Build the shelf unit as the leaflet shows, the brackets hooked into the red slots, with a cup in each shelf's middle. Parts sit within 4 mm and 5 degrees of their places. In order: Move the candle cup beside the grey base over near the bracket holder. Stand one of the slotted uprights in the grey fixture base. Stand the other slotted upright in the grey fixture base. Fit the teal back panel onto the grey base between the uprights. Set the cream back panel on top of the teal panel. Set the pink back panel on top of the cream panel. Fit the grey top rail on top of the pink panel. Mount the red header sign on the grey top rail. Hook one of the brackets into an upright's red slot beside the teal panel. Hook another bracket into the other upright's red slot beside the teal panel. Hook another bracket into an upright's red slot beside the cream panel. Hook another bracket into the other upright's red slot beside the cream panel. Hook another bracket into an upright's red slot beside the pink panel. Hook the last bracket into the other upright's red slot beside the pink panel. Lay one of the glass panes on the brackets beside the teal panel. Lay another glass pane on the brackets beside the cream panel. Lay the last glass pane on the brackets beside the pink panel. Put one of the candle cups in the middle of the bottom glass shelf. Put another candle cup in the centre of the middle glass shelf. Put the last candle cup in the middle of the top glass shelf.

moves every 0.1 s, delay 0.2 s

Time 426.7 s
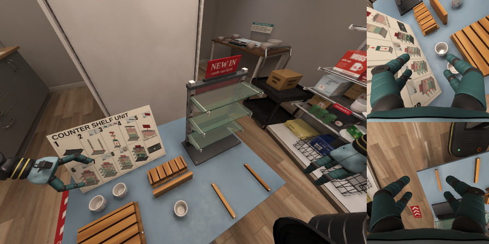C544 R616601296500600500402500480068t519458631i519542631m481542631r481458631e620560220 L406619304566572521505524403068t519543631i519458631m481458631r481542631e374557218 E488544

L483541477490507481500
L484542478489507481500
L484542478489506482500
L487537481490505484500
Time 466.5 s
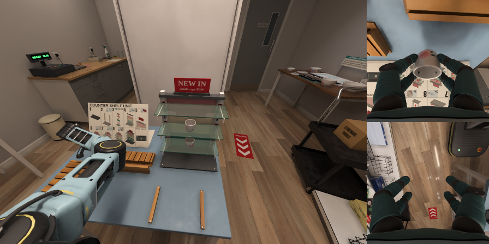C536 R631603224500600500406500535068t519458631i519542631m481542631r481458631e595562158 L377638381502591541400500505033t519524631i519474631m481475631r481524631e443584321 E520536

L514432487500487499500
L512432490500487499500
L512432492499487500500
L511432493499487500500
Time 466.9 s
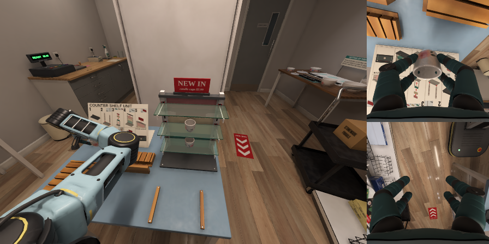C536 R631603224500600500406500535068t519458631i519542631m481542631r481458631e594562158 L382617376496591541400500490033t519523631i519474631m481475631r481523630e453577323 E520536

L511431495500488500500
L511431496500488500500e505471503
L512431498500488499500
L512432501500488500500e504463500
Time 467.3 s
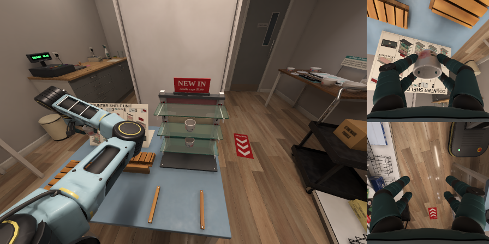C536 R631603224500600500406500535068t519458631i519542631m481542631r481458631e594562158 L386594374490591540403500476033t519523631i519474631m481475631r481523630e458567324 E520536

L513432504500489500500e504456499
L514433508500491500500e501454497
L515436511e500451494
L514446515e497458493
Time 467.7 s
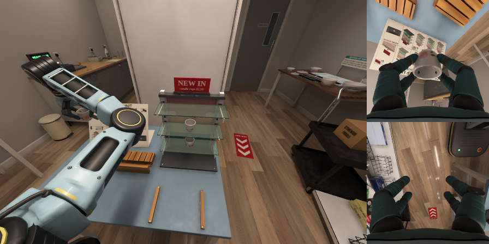C536 R631603224500600500406500535068t519458631i519542631m481542631r481458631e594562158 L390572374485591538407500463033t519523631i519474631m481475631r481523630e460556325 E520536

L513458516501499500500
L508475511
L504488506
hold
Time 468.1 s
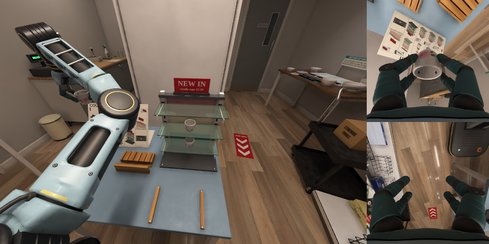C536 R631603224500600500406500535068t519458631i519542631m481542631r481458631e594562158 L395553379483591537409500459033t519523631i519474631m481475631r481523630e459542323 E520536

hold
hold
B500500499
B497497492
B490491480
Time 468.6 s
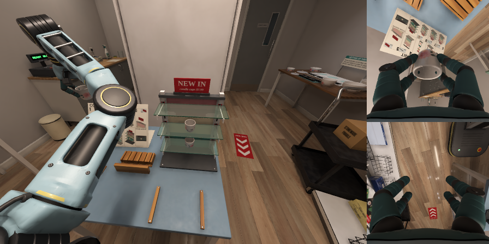C536 R631603224500600500406500535068t519458631i519542631m481542631r481458631e594562158 L396550380483591537409500459033t519523631i519474631m481475631r481523630e459540322 E520536

B483485465
B477480451
B471476440
B467472432
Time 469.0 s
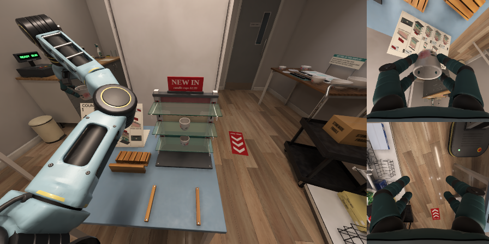C536 R631603223500600499406500535068t519458631i519542631m481542631r481458631e595562156 L396551380484591537409500459033t519523631i519474631m481475631r481523630e460540321 E520536

B465470427
B464470425
B464471427
B467473431
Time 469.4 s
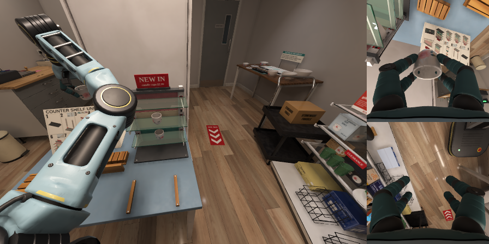C536 R631603223500600500406500535068t519458631i519542631m481542631r481458631e594562157 L396550380483591537409500459033t519523631i519474631m481475631r481523630e459540322 E520536

B471476439
B476480450
B483485464
B490491478
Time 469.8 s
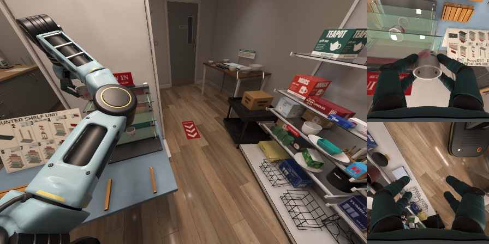C536 R631603224500600500406500535068t519458631i519542631m481542631r481458631e594562159 L396550380483591538409500459033t519523631i519474631m481475631r481523630e458540323 E520536

hold
hold
hold
hold
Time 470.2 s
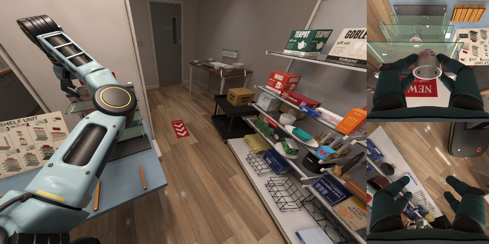C535 R631603224500600500406500535068t519458631i519542631m481542631r481458631e594562159 L396550381483591538409500459033t519523631i519474631m481475631r481523630e458540324 E520536

hold
hold
hold
hold
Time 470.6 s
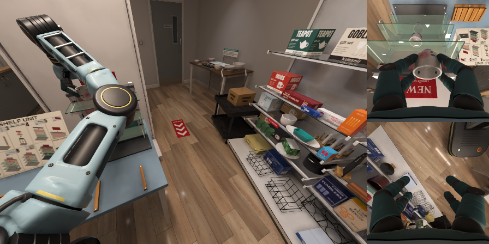C536 R631603224500600500406500535068t519458631i519542631m481542631r481458631e594562158 L396551380483591537409500459033t519523631i519474631m481475631r481523630e459540322 E520536

L502497507
L507495515
L512497526
L515503533
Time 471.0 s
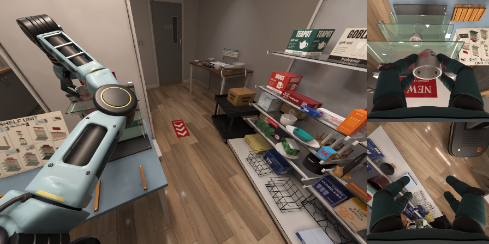C536 R631603224500600500406500535068t519458631i519542631m481542631r481458631e594562158 L396550381483591537409500459033t519523631i519474631m481475631r481523630e459540322 E520536

L515509534
L512511528
L507508518
hold
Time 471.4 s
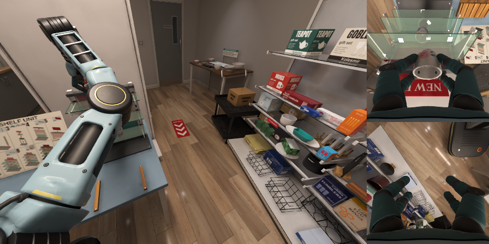C536 R631603224500600500406500535068t519458631i519542631m481542631r481458631e594562158 L401551390483591537409500458033t519523631i519474631m481475631r481523630e456539323 E520536

hold
hold
hold
hold
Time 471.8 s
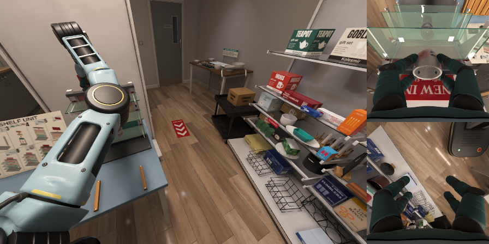C536 R631603224500600500406500535068t519458631i519542631m481542631r481458631e594562158 L403553395483591537409500459033t519523631i519474631m481475631r481523630e455539323 E520536

L499505501499500500500
L498512503498500499500
L498521506497500499500
L497526508497500498500
L498523506
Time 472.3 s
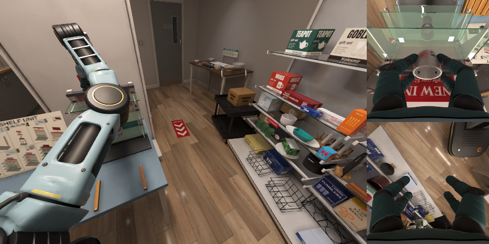C536 R631603224500600500406500535068t519458631i519542631m481542631r481458631e594562158 L403554396483592536409500459033t519523631i519474631m481475631r481523630e454540323 E520536

L499517503
L499509500
hold
hold
